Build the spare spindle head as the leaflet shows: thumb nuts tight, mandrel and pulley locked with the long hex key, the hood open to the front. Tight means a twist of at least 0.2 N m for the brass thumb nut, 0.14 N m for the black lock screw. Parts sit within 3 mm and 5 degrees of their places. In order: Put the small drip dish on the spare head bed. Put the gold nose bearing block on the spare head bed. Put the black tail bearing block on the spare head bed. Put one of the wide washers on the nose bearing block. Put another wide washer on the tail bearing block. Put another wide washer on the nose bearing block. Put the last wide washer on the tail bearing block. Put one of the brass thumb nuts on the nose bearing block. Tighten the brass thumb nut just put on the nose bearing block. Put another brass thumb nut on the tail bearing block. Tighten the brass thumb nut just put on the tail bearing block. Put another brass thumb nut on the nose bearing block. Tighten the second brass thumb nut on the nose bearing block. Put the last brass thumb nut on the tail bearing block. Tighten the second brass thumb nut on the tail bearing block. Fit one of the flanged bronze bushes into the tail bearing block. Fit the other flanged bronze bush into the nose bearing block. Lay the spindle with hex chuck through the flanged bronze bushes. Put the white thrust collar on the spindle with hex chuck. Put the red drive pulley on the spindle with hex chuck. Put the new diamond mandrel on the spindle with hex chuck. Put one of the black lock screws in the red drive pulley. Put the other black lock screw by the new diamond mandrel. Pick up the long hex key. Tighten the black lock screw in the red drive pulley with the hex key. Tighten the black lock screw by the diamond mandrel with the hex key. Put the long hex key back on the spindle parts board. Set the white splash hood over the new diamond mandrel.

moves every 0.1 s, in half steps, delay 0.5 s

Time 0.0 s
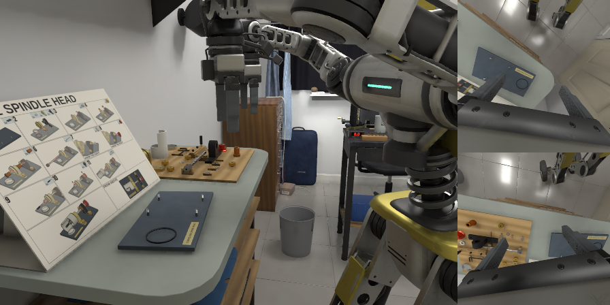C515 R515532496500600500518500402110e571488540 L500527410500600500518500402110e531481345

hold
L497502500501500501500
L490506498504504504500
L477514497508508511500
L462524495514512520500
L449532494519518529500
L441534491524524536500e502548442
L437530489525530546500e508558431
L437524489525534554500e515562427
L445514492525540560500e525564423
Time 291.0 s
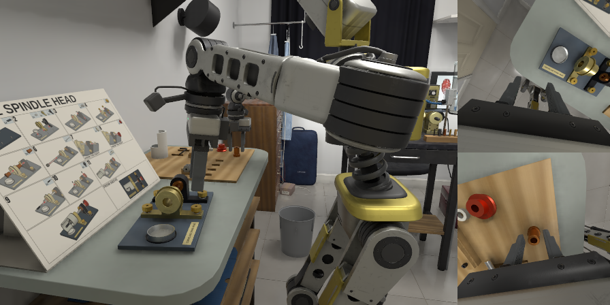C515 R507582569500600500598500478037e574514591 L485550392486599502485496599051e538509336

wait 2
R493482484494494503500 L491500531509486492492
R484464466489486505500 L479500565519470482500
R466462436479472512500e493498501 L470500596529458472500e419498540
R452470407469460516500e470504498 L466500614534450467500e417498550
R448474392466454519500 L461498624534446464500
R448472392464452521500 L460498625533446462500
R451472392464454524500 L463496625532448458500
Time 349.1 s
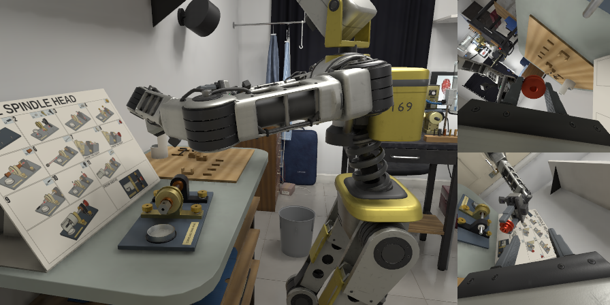C515 R479524511439493421476407527059e574521590 L470544486534548581409539515043e494521383

R484464498496514487500 L481502474480512508500
R485464496495514486500 L479502473479512510500
R485464496493514484500 L478500471479512510500
R485462496495514483500 L478502471479512510500
R486468494496514484500 L479502473479510510500
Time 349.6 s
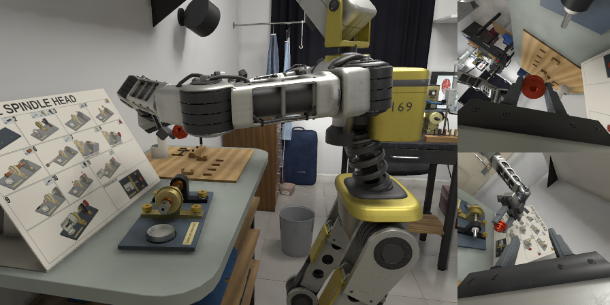C515 R475517512433496426471409531059e573514591 L466545481536560571408536516043e492515386

R492478489496512490500 L486500480484508507500
R497490489494510491500 L490500487490506504500
R499492487496510493500 L490500490491506503500
R499490487496510493500e476548495 L490500490491504503500e500494511
R500492489496510493500e473554493 L493500490491504503500e498490513
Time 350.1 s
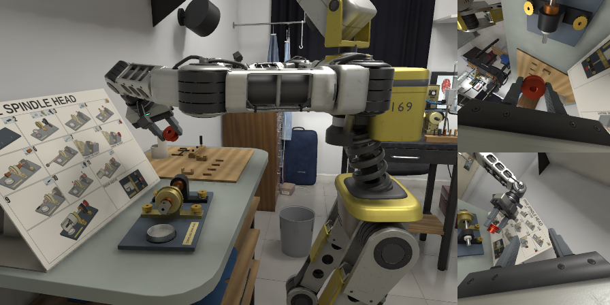C515 R471508511424503435463416540059e570506591 L461545474537575554407532520043e491508392

R499492490496510493500e469554488 L493500490491504503500
R499492490496510493500e465556484 L492500489493504504500
R499492490494510491500e462554481 L492500489493504504500
R500492489494510491500e458554477 L492500489491506503500
R500492480494514491500e436576457 L493500493493504501500
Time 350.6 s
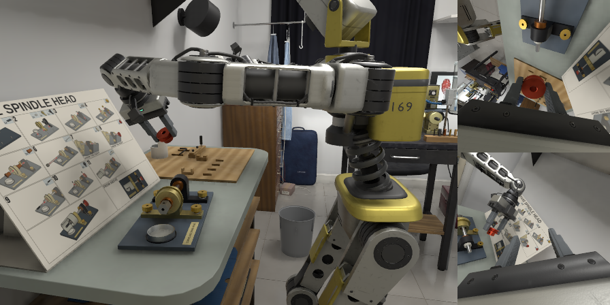C515 R470505508418507443460421547059e565513590 L458545470537582545407530522043e490505396

R502496473492520489500e408604419
R503500466488524484500e391610385
R505500465488526484500e392592363
R508500462488528484500e398568343
R508500459486530483500e411546330
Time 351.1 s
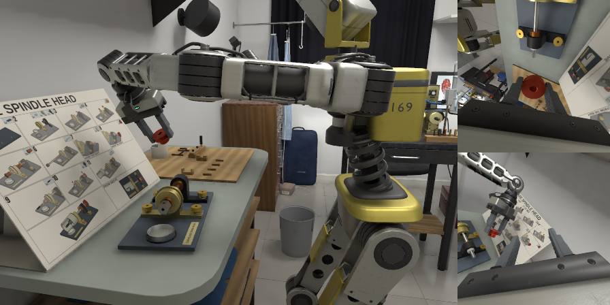C515 R470503504414512450459426554059e556528586 L456545467536586537407529524043e490503399

R509498455485532484500e428524331
R509498452485532484500e449506341
R511502453485532484500e468498355
R509504455485530487500e491498361
R506514452485532487500e524516349
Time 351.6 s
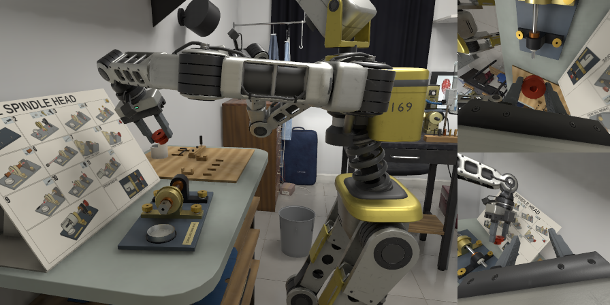C515 R472503495407519468463439570059e530552555 L455545467536586536407529524043e490502400

R502542442485534487500e554532364
R501546449489526491500e552530416
R500526477494514497500
R499506499
hold
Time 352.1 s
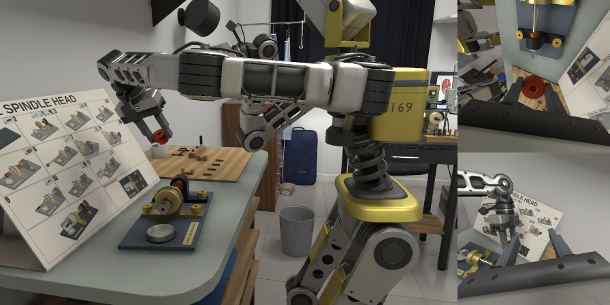C515 R474504483405529492479455586059e518555514 L455545467536586536407529524043e490502400

hold
L509500478497502506500
L521502452494504511500
L529504424491504517500
L537508406488504520500
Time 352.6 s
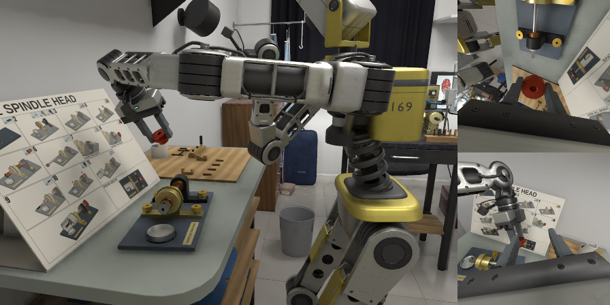C515 R474511475406535504490462592059e527560495 L455545467536586536407529524043e490502400

L541508396487506521500
L543506395486508520500
L543506395486506520500
L543506395484506521500
L543506395486508522500
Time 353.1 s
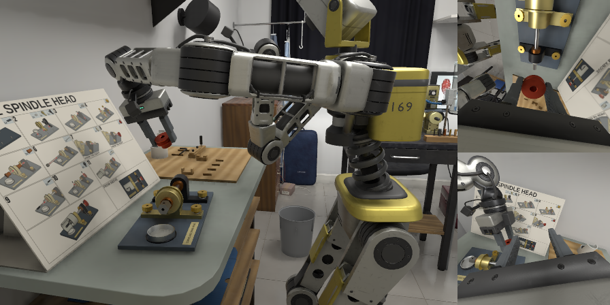C515 R474511475406534504490462592059e527560495 L460546456528591531405521524043e492500388

L543506395486508522500
L543506395487506521500
L541504396487506521500
L538504402486506520500
L534504411487506518500
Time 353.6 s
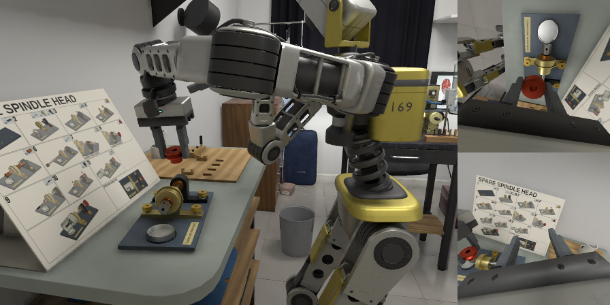C515 R474511475406534504490462592059e527560495 L471548427510598518404505528043e506498361

L526504433490504513500
L518502455493502510500
L507500479
hold
hold
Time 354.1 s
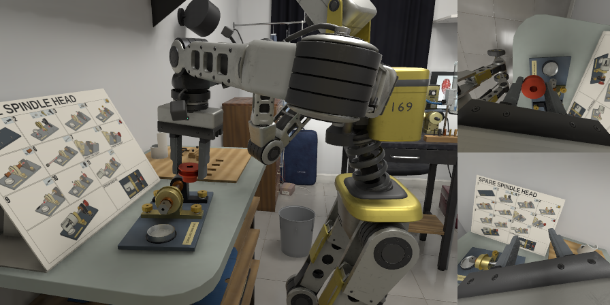C515 R474511475406534504490462592059e527560495 L482550400491599506406489534043e528502341

hold
hold
R500498500501500501500
R497494503507500504500
R494488506513498510500
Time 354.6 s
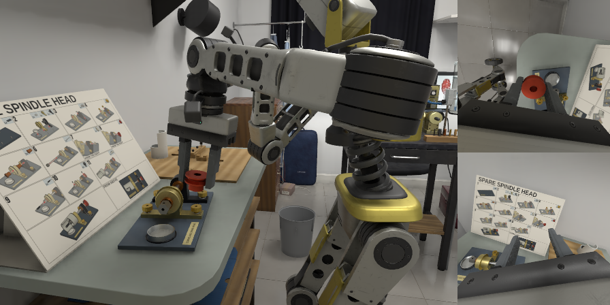C515 R474511475406534504490462592059e527560495 L485550392485599502408485536043e539506336

R491482508520498514500
R490476510527498519500
R487468510534498523500
R487462510541496527500
R489458511548496532500
R491456508553498535500
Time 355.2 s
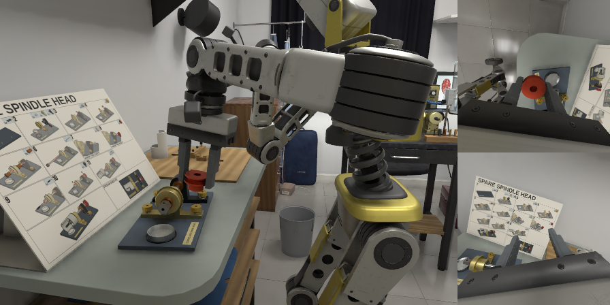C515 R473509476405531505491457590059e526560497 L485550392485599502408485536043e539506336

R494454506560498536500
R497454503566500536500
R501456499570500538500
R504462493576502538500
R506470492580504539500
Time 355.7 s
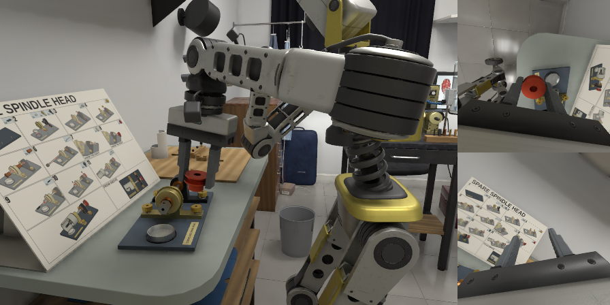C515 R470499479400502509504425566059e522560510 L485550392485599502408485536043e539506336

R507480490583504537500e508456606
R510492490584506535500e515450605
R511504492586508534500e524446602
R511518495586508534500e535446600
R510528502586508531500e545444593
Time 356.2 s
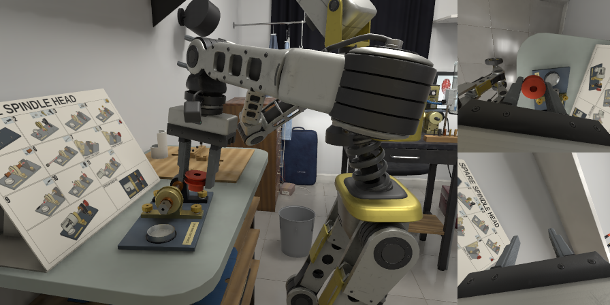C515 R470488478406465498535407509059e520554532 L485550392485599502408485536043e539506336

R508538509583510528500e551444584
R508546517580510525500e560442582
R507552524577508522500e565444573
R507556533573508521500e570448563
R508558540568508518500e573450555
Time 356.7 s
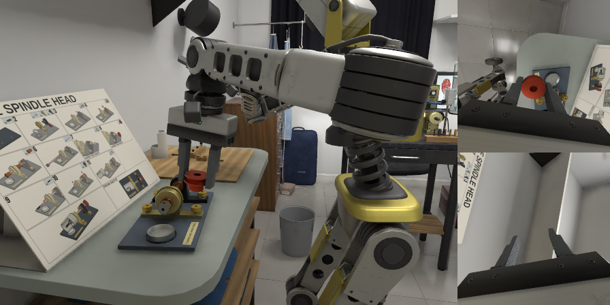C515 R472488476419449472557438447059e525541559 L485550392485599502408485536043e539506336

R511558545563506514500
R512556547559506512500
R513554548554504509500
R515548550547504508500
R515544550540504506500
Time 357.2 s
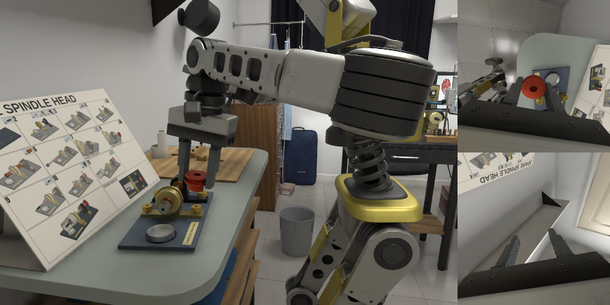C515 R475502483426465443558510419059e541527579 L485550392485599502408485536043e539506336

R515540544534502503500
R515532538530500502500
R514526531524500502500
R512522524518502502500
R510516519513502502500
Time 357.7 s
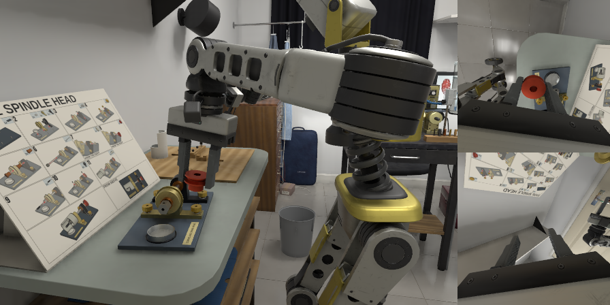C515 R478516496425489435551553433059e561517589 L485550392485599502408485536043e539506336

R507510513508500500500
hold
R500502503
hold
hold
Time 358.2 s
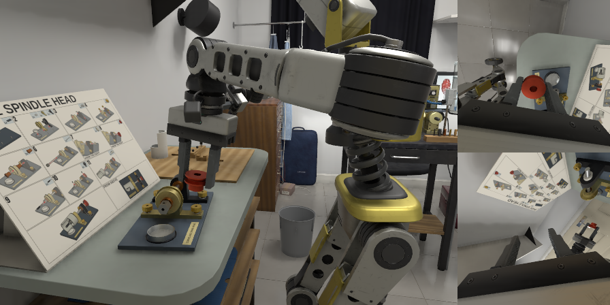C515 R482524505424503435549569446059e574513591 L485550392485599502408485536043e539506336

hold
R500500500501500501500
R501500496506496503500
R507502490513492504500
R513506485521486510500
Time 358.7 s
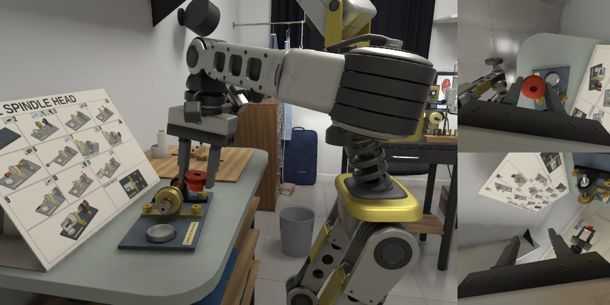C515 R483525506425504434549570448059e576513591 L485550392485599502408485536043e539506336

R517510480531480515500
R522516479539474520500
R527522479548468523500
R531530484555464525500
R533538493562460529500
R532544505566458531500
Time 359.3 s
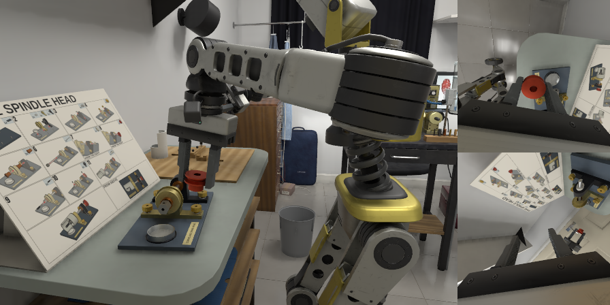C515 R485526504429508430548578461059e576513591 L485550392485599502408485536043e539506336

R531550517569456531500
R529554533572452531500
R528556549575450528500
R523552564575452525500e494504500 Le499500499
R519546577573454521500
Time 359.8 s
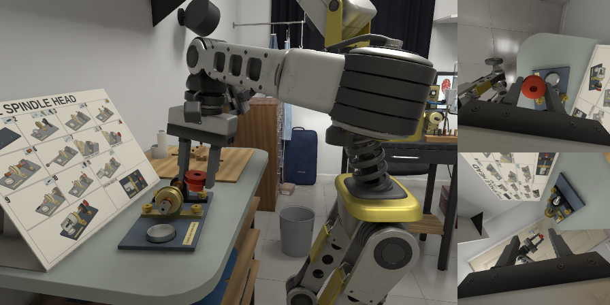C515 R492534500450532420531593518059e575512591 L485550392485599502408485536043e539506336

R516538588572456514500
R513526594568458510500
R514516595562462504500
R514508592557468501500
R513500585551472498500
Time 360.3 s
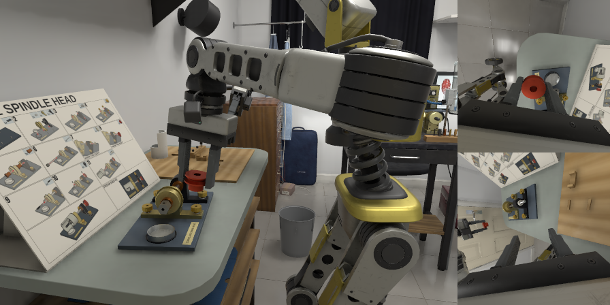C515 R499547512469571437487562577059e573511591 L485550392485599502408485536043e539506336

R512494575544478496500
R509492564535482493500
R511492551527488493500
R507492535520492495500e494506500 Le499500499
R505494520511494497500
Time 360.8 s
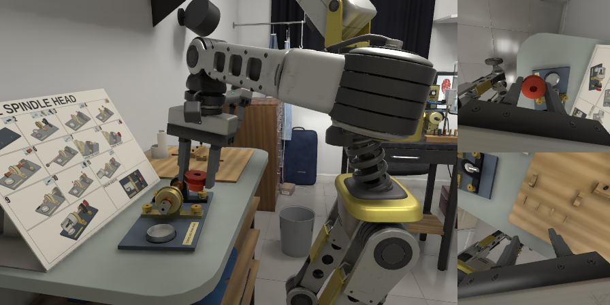C515 R503552536479595477454511588059e572511591 L485550392485599502408485536043e539506336

hold
R501500501
hold
hold
R489498474500504508500 L491492522503498494500
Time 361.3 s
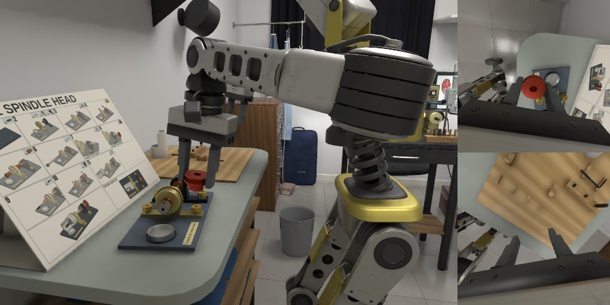C515 R505550550485599501442490581059e571510591 L485550392485599502408485536043e539506336

R475494446500506520500 L481486549506498489500
R462492420500508528500 L468480576509496483500e419462543
R455490405498508533500 L462474593512494480500
R454488395497510537500 L460468603514494480500
R452486393497510540500 L460470605516494479500
R454486392497510540500 L459470604514494478500
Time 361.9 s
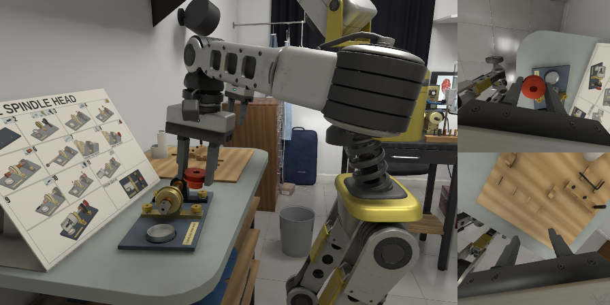C515 R504550547481598502443487582059e570511591 L484549395488599504407487535043e537505337

R452486393497510537500e386508440 L457470605514494478500
R454484395495508538500 L459470607516494479500
R454482395495508538500 L459468604516494479500
R455482393494508540500e404498398 L459468604513494479500
R455484393494508540500e415468398 L459470604513494479500
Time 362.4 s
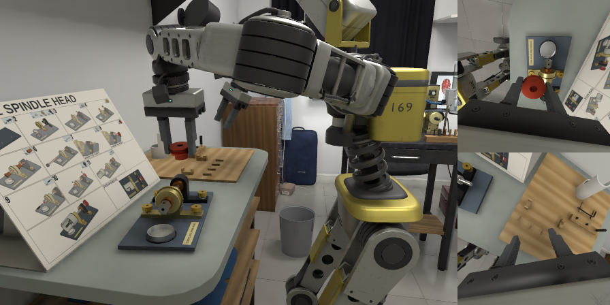C515 R492547521451587504457472586059e549514586 L474542421506599514404502529043e514497352

R456482392494506540500 L459476604514494480500
R458482393494506537500e440438386 L460492597514494480500
R455484396492506535500e455418376 L471530567509494486500
R452486410494504534500e473424384 L485564534504496493500
R453498443497502523500e488452428 L493570510
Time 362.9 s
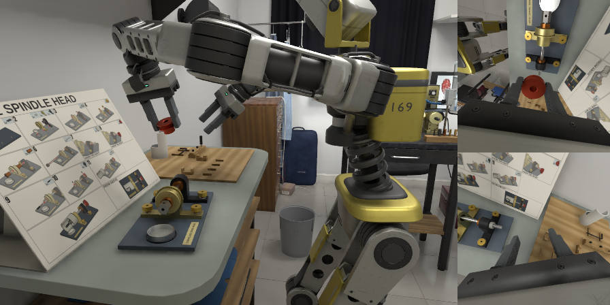C515 R481543496427568506474464590059e520515564 L464534446524594526405517526043e497494377

R455508480e499468470 L496556501
R472510500e501486496 L499530499
Re501494501 L501510499
hold
hold
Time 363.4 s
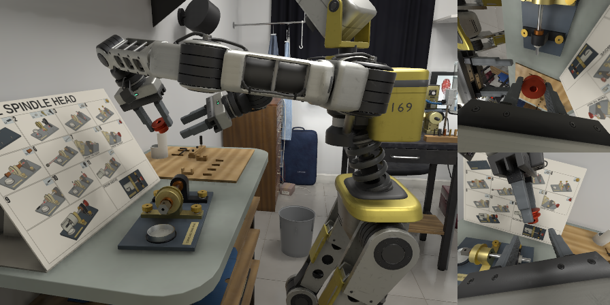C515 R469539468409540507492463593059e506500533 L456538467536586536407529524043e490499400

hold
hold
R500500500
hold
hold
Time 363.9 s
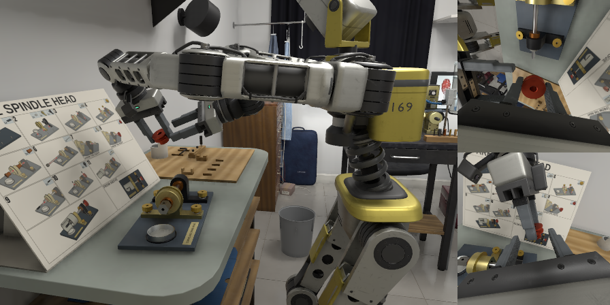C515 R463540466407536508493464593059e506496529 L456545467536586536407528524043e490502399

R484504501e501490501
R469510502499498501500e504480499
R462512504e503486500
R463512502 L500500500501500499500
R469512502
R477510502
R487504501
hold
